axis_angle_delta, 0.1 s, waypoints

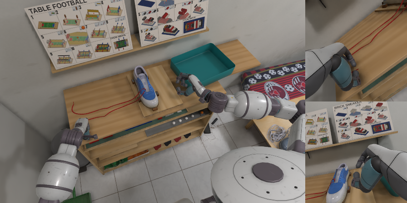R 748 -103 960, 52 63 -57, 85 -33 41, 6, tips 24 39 133, 27 77 135, 9 55 93. L 745 454 779, 5 -1 -100, -99 13 -5, 6, tips 24 -39 133, 26 -77 135, 9 -54 93. Base. Camera 176 271 1826, 51 -20 -84, -37 -93 0

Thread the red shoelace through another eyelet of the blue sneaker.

right position: 0.2 0.1 -0.1; rotation: -0.52 0.77 -0.36 0.2; gripper: 0.7; thumb: 0.0 -0.1 0.0; index: 0.0 0.0 0.0; middle: -0.1 0.0 0.0
left position: 0.0 0.1 -0.7; rotation: 0.72 -0.31 0.62 0.2; gripper: 0.1; thumb: 0.0 -0.3 0.1; index: 0.0 0.5 0.0; middle: 0.0 -0.1 -0.1
base: 0.0 0.0 0.0
